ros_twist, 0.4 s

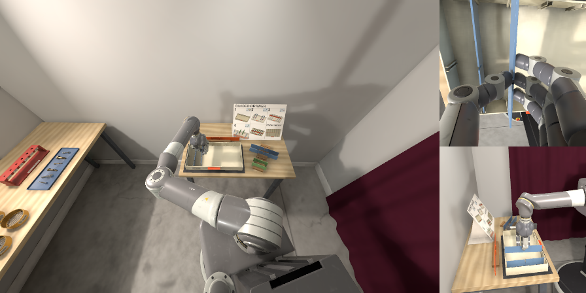R 668 83 101, 2 -14 -99, -31 -94 13, 0, tips 0 -11 175, 30 9 177, 0 9 178, -30 9 177. Base. Camera 12 136 978, 59 -17 -79, -28 -96 0

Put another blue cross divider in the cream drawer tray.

twist: {linear: {x: -0.003, y: 0.000, z: -0.022}, angular: {x: 0.00, y: 0.00, z: 0.00}}
gripper: {position: 0.001}
thumb: {thumb_x: 0.000, thumb_y: 0.000, thumb_z: 0.000}
index: {index_x: 0.000, index_y: 0.000, index_z: 0.000}
middle: {middle_x: 0.000, middle_y: 0.000, middle_z: 0.000}
ring: {ring_x: 0.000, ring_y: 0.000, ring_z: 0.000}
cmd_vel: {linear: {x: 0.000, y: 0.000}, angular: {z: 0.000}}
